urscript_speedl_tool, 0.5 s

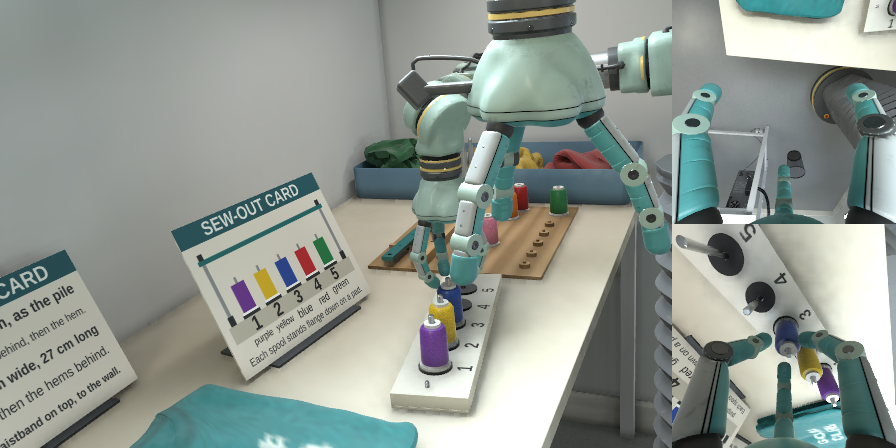R 123 401 1006, 0 100 -1, 9 -1 -100, 37, tips 0 -25 147, 24 14 147, -24 14 146. L 135 185 524, 0 100 0, -13 0 99, 142, tips 0 82 147, 71 -41 147, -71 -41 147. Camera 506, -3 29 96, 99 11 0

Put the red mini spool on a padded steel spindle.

speedl(in_tool([0.100, -0.189, -0.027, 0.00, 0.00, 0.13]), a=5) # right
rq_move(172) # right
set_thumb([0.000, -0.009, 0.000]) # right
set_index([0.002, 0.002, 0.000]) # right
set_middle([-0.002, 0.002, 0.000]) # right
speedl(in_tool([0.000, 0.001, 0.000, 0.00, 0.00, 0.00]), a=5) # left
rq_move(0) # left
set_thumb([0.000, 0.000, 0.000]) # left
set_index([0.000, 0.000, 0.000]) # left
set_middle([0.000, 0.000, 0.000]) # left
